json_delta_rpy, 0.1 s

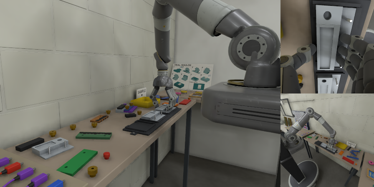R 500 -316 834, -4 -1 -100, -99 -10 4, 51, tips 0 -38 176, 30 36 178, 0 36 178, -30 35 178. Base. Camera 28 648 1085, 54 -82 -17, -84 -55 1

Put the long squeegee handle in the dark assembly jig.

{"arm": {"position": {"x": 0.1, "y": 0.1, "z": 4.1}, "grip": 0.34}}
